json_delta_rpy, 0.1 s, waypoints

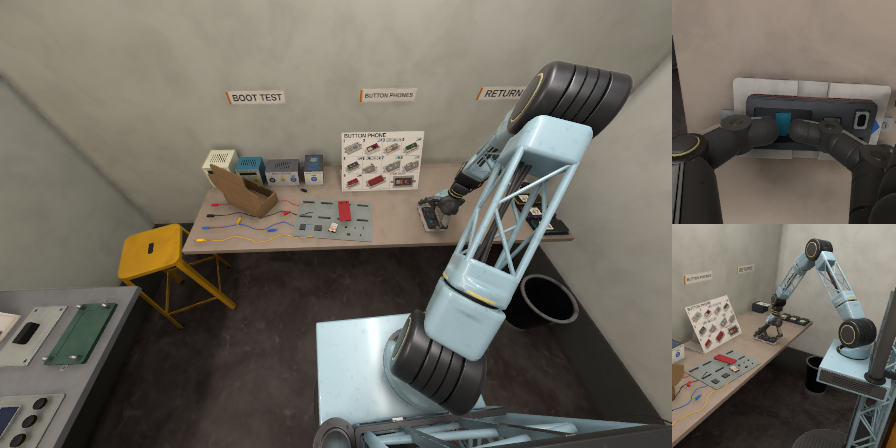R 625 -317 821, 3 16 -99, 100 -5 2, 9, tips 0 -18 157, 30 111 167, 0 15 160, -30 111 168. Camera 15 196 1639, 61 -6 -79, -9 -100 0

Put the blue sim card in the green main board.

{"arm": {"position": {"x": -0.6, "y": 0.0, "z": 4.5}, "rotation": {"roll": -0.3, "pitch": -0.1, "yaw": -0.6}, "grip": 0.09, "thumb": {"thumb_x": 0.0, "thumb_y": -2.9, "thumb_z": 1.1}, "index": {"index_x": 0.0, "index_y": 0.1, "index_z": -0.1}, "middle": {"middle_x": 0.0, "middle_y": 1.2, "middle_z": 0.1}, "ring": {"ring_x": 0.0, "ring_y": -2.0, "ring_z": 2.0}}}
